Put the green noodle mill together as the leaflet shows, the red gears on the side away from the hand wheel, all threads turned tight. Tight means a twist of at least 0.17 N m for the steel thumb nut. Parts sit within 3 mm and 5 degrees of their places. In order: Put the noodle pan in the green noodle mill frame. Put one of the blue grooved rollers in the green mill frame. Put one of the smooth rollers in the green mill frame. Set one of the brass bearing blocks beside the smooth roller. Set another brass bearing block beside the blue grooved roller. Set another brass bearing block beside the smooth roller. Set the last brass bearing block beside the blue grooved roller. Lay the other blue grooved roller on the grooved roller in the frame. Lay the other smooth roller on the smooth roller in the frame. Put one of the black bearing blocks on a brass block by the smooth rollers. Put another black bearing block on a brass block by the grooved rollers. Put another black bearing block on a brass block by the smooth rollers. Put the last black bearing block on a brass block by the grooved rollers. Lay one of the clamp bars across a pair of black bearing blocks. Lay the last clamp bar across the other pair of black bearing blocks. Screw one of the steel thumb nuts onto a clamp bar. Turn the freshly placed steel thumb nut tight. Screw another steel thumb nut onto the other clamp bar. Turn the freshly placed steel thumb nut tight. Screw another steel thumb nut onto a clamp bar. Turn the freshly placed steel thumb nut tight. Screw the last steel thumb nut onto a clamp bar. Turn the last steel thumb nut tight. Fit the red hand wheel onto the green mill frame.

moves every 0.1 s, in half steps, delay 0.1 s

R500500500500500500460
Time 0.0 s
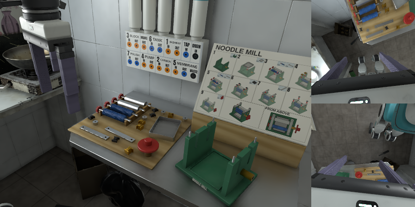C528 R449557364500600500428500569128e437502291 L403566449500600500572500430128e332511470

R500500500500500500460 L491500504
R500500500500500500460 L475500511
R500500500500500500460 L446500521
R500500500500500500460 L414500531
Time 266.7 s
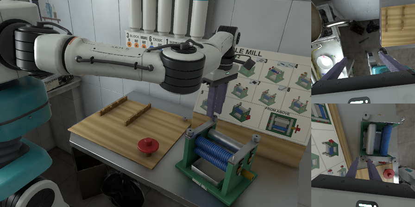C528 R555595422502600501423502436034e516533357 L370543490500600500588500452128e298498491

R447508548503456484503e499494494
R439528557502448482500
R437540564502444482504
R444544570500442480500
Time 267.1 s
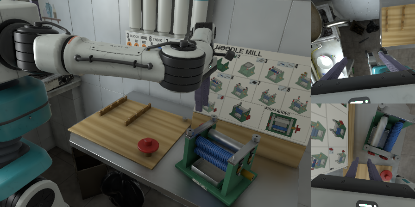C528 R545597431512599504446510416037e516533356 L370543490500600500588500452128e298497491

R454544574496442479500
R465544580494444478500
R474546584495444476500
R485550589491446474500
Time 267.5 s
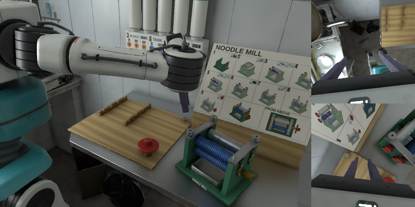C528 R534607448525596510490513401038e517537366 L370543490500600500588500452128e298497491

R496554589491448476500
R507562581492456480500e489524569
R517568563494468482500e487524563
R520560539496482489500
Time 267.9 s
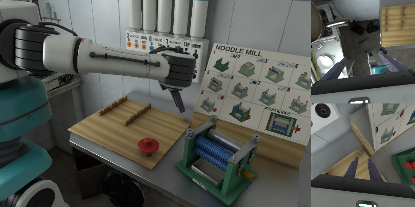C528 R533619467537592515530504405038e516543383 L370543490500600500588500452128e298497491

R518544520499492496500
R515526507
R508516502
hold
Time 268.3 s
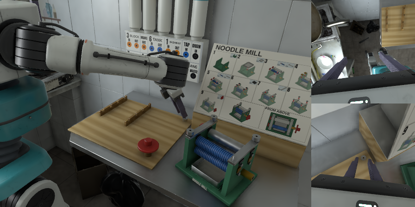C528 R536630473540590517539500408038e513547390 L370543490500600500588500452128e298497491

hold
hold
hold
hold
R504510501
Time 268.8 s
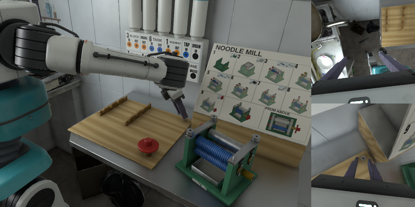C528 R537630473540590517539500408038e513548390 L370543490500600500588500452128e298497491

R508520502
R509524504
R511524504
R507518504
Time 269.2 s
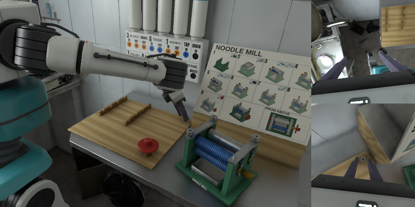C528 R538635474540590517538500408038e513549391 L370543490500600500588500452128e298497491

R504510503
R502504500
hold
R502500500500500500462
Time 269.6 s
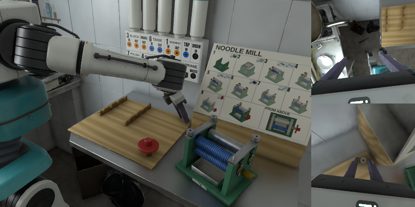C528 R539637474540590517539500408038e512550392 L370543490500600500588500452128e298497491

R500500500
hold
hold
hold
hold
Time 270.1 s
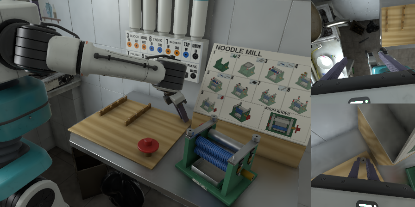C528 R539637474540590517539500408023e512550392 L370543490500600500588500452128e298497491

hold
hold
R495486497
R487470493
R475444482498496502500
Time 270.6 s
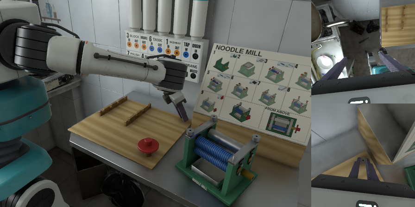C528 R538634473540590517539500408022e513549390 L370543490500600500588500452128e298497491

R466424466495490503500
R466418440493476505500
R468422418488464508500
R480434402486454509500
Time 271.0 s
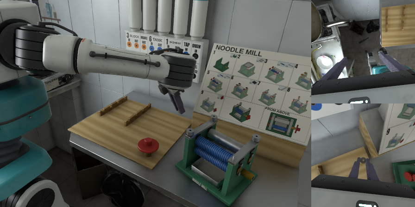C528 R531618463536591519551498414022e516543381 L370543490500600500588500452128e298497491

R494448392485446511500
R509456391487442512500
R520456394490442510500
R526456395494442511500
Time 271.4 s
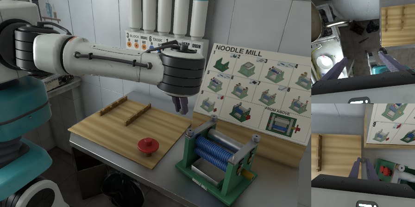C528 R531607440521595522581495441022e515534354 L370543490500600500588500452128e298498491

R532456398496442509500
R536454399498442508500
R538454400498440508500
R539456400503440507500e473498455
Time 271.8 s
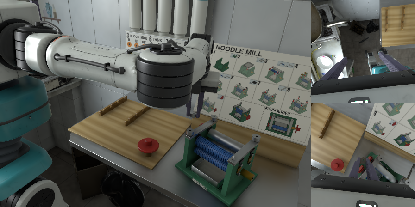C528 R540595414502597526599501488022e505528330 L370543490500600500588500452128e298498491

R541456400505440505500e480506467
R541458400507440506500
R541462402509442506500
R543466403511442504500
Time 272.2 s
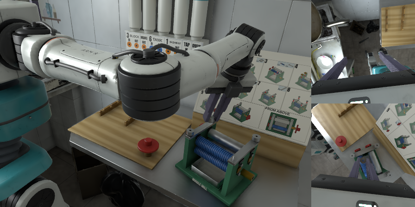C528 R549586392485594529595505532022e501529325 L370543490500600500588500452128e298498491

R543472405514444503500
R539488412514450501500
R534506425512456501500
R522520452506470499500
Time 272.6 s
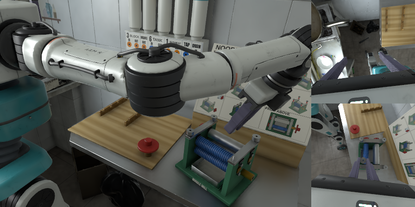C528 R558582372471590532576500566022e505529330 L370543490500600500588500452128e298498491

R511530476502484500500
R504528491
R502518498
R502508500
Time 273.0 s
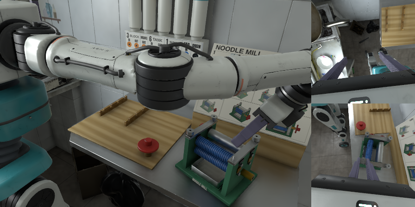C528 R559587369469590531571500571022e507529332 L370543490500600500588500452128e298498491

hold
hold
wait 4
R500514500
R500530498
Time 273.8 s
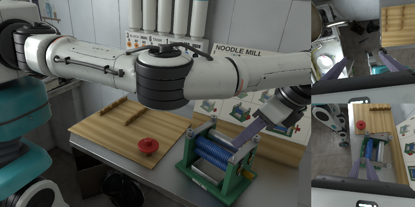C528 R559588369469590531571500571022e507529333 L370543490500600500588500452128e298498491

R500540498
R500544500
R502534500500500498500
R502520500
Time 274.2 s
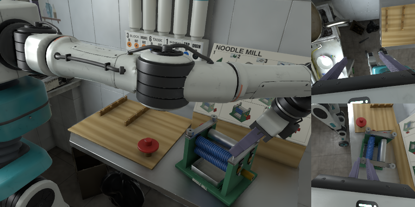C528 R559596369469590531571500571022e507530333 L370543490500600500588500452128e298498491

R500514500
R500512500
hold
R500506500
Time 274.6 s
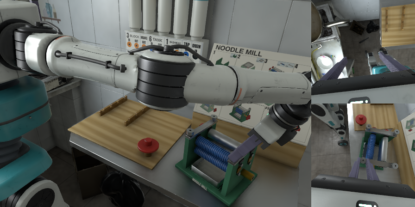C528 R559600369470590531571499571022e507530333 L370543490500600500588500452128e298497491

hold
hold
R500506500500546500500
R500506500500592500500e434490404
R500506500500606500500
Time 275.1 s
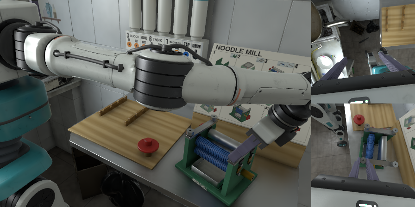C528 R559600369474590535580500560022e504529329 L370543490500600500588500452128e298497491

R500506500500606502500
R500506500500602502500
R500506500500596502500e443466459
R500506500500586502500
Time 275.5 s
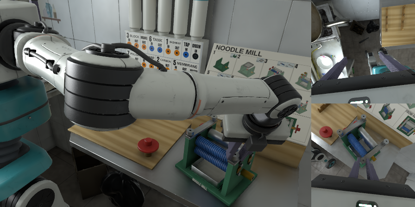C528 R559600369508590543599499484022e487524310 L370543490500600500588500452128e298498491

R502506500500578502500
R502506500500574502500e491452504
R502506500502570502500
R502506498502568502500
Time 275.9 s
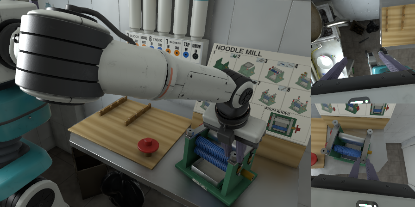C528 R559600369532590530571499429022e480513308 L370543490500600500588500452128e298497491

R502506498500568502500e519480518
R502506498500572502500e525508516
R502506498502578500500
R502506498502582500500
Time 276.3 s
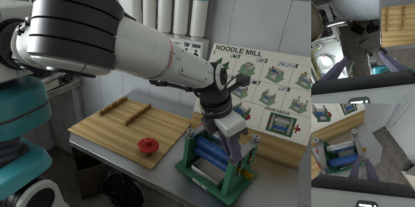C528 R559600369543590510525499403022e484509312 L370543490500600500588500452128e298498491

R502506498502592500500
R502506498502604500500
R503506496502608500500
R503506496500608500500
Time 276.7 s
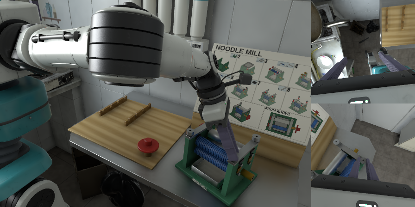C528 R559600369539590481457500410022e497516321 L370543490500600500588500452128e298498491

R503506496500608498500
R503504496500608498500
R501504496500608498500
R500504498500602498500
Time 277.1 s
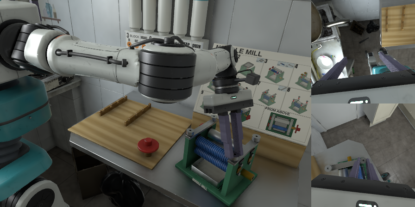C528 R559600369512590458404499471022e509529336 L370543490500600500588500452128e298498491

R500504498498566500500e519516537
R500504498498524498500
hold
hold
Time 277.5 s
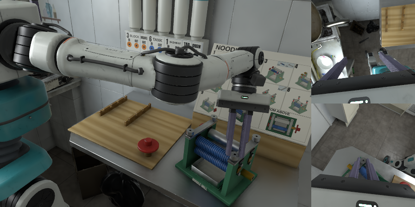C528 R559600369491590457402500520022e513533345 L370543490500600500588500452128e298497491

R498504498500500500511
hold
hold
hold
hold
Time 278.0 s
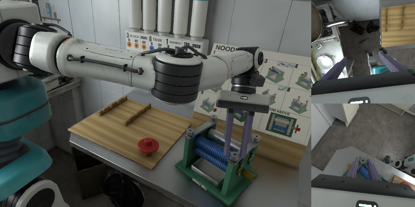C528 R559601369491590457402500520033e513533345 L370543490500600500588500452128e298498491

R502500500502484498500
R502500500504464499500
R500500498506444499500
R500500498508428502500
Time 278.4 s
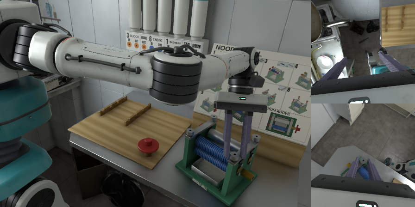C528 R559601369497591458400500507033e511532342 L370543490500600500588500452128e298498491

R500500500508422502500
R500500500507422504500
R500500500507422506500
R500502500507420506500
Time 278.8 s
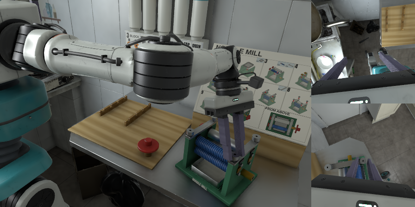C528 R559601369518593468413500451033e505525330 L370543490500600500588500452128e298497491

R500502500507420508500
R500500500506422509500
R500500500504422509500e466486466
R502500500502420509500
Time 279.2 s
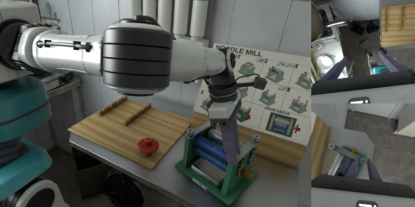C528 R559601369528595487457500410033e496517320 L370543490500600500588500452128e298497491

R500502502502420509500
R500502500500420508500
R500500500498420508500
R500500500498420508500e497510495
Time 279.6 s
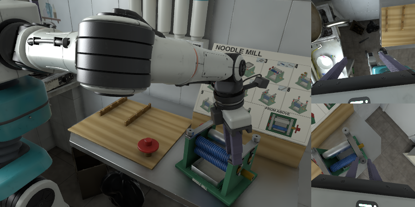C528 R559601369523597506525500403033e491516315 L370543490500600500588500452128e298497491

R500500500496420507500
R500500500494418507500
R500500502492418507500
R500502500493420505500e519522514
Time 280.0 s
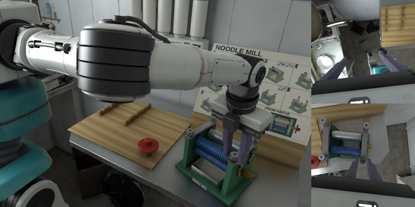C528 R559601369513598513571500430033e492518316 L370543490500600500588500452128e298498491

R500502500493420503500
R500500500491420502500
R500500500492420500500
R500500500492420500500
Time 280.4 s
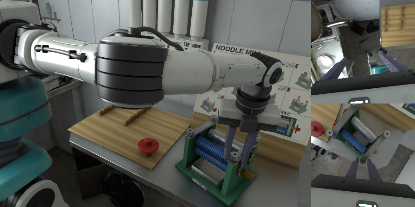C528 R559601369502599512599500484033e497522320 L370543490500600500588500452128e298498491

R500500500492420498500
R500500500493420496500
R500500500493420496500
R500500500493422494500
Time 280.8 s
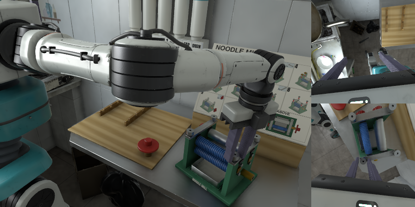C528 R559601369498600505586500551033e500523324 L370543490500600500588500452128e298498491

R500500498495434495500e502508500
R500500500496452497479
R500500502498474498500
hold
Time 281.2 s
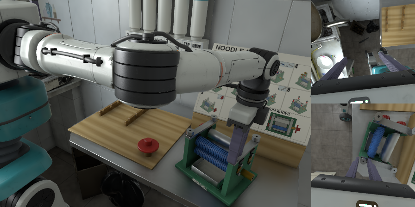C528 R559601369500600501558500582033e500524324 L370543490500600500588500452128e298497491

R500500498500498500500
R500500498500504500500
R500500498498542500500
R500500498498584500500
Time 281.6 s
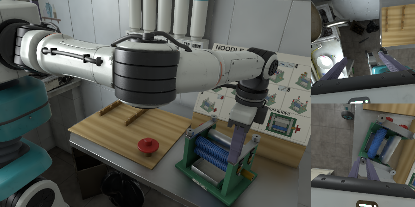C528 R559601369500600500559500581024e500523324 L370543490500600500588500452128e298498491

R500500498500604500500
R500500498500608500500
R500500498500606500500
R500500498500606500500e502506500
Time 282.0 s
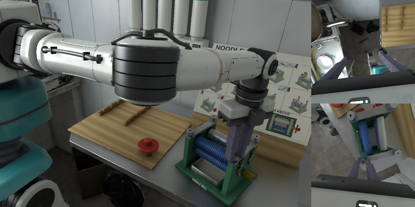C528 R559601369500600500599500516024e500522324 L370543490500600500588500452128e298498491

R500500498498608500500
R500500498500608500500
R500502498500608500500
R500502498498608500500
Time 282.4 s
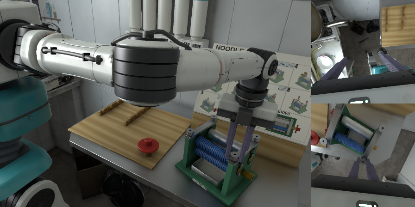C528 R559601369500600501578500438024e500523324 L370543490500600500588500452128e298498491

R500502498500606500500
R500502498500606500500e502504500
R500502498498608502500
R500502498500608502500
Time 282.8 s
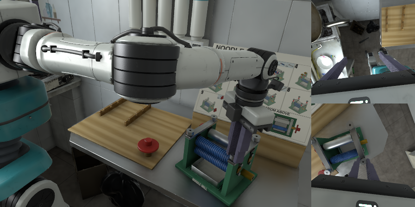C528 R559601369500600500508500400024e500523324 L370543490500600500588500452128e298497491

R500502498500606500500
R500502498498606500500
R500502498498608500500
R500502500500608500500e498504498
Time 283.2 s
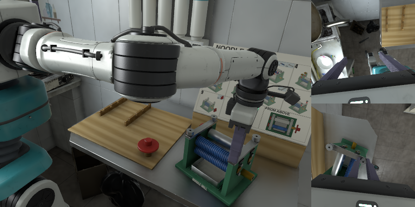C528 R559601369500600500440500420024e500522324 L370543490500600500588500452128e298497491

R500502500500606500500
R500502500498606502500
R500502500500608502500
R500502498500602500500
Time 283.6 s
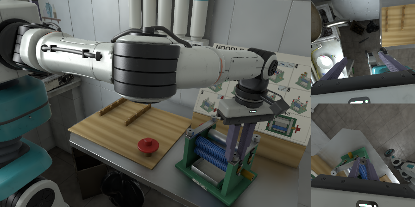C528 R559601369500600500400500500024e500521324 L370543490500600500588500452128e298497491

R500502498500566500500
hold
hold
R500502500500500500500
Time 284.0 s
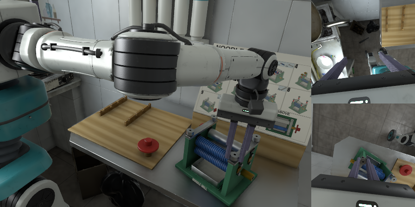C528 R559601369500600500408500539024e500521324 L370543490500600500588500452128e298497491

hold
hold
R500502498500500500510
R500502498500500500509
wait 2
R500502500
hold
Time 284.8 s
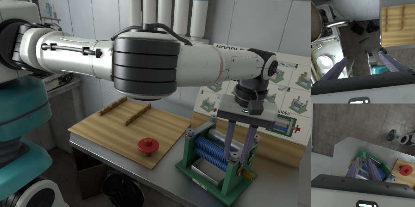C528 R559602369500600500408500539033e500521324 L370543490500600500588500452128e298497491

R500500502500494500500
R500500502500458500500
R500500500500416500500e502508500
R500498500500398500500
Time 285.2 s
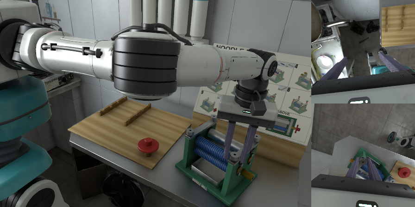C528 R559602369500600500403500526033e500521324 L370543490500600500588500452128e298497491

R502498500500394500500
R500500500500392500500
R500502500500392500500
R500500500500394500500e498504498
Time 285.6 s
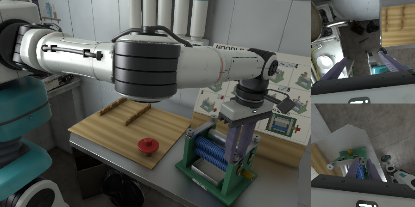C528 R559602369500600500414500448033e500522324 L370543490500600500588500452128e298498491

R500500500500394500500
R500500500500392500500
R500500500500392500500
R500498500502394500500e498504498
